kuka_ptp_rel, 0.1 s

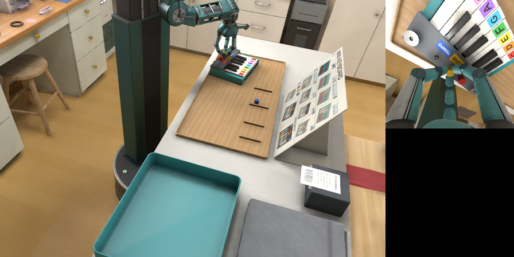R joints -73 -9 101 31 -64 128, 118 295 861, 0 0 -100, 47 -88 -1, 11, tips 0 -13 151, 12 7 152, -12 7 151. Torso joints 827. Base. Camera 887 -881 1575, -47 60 -65, 75 66 7

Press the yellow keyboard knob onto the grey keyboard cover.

GRIP(25.3)
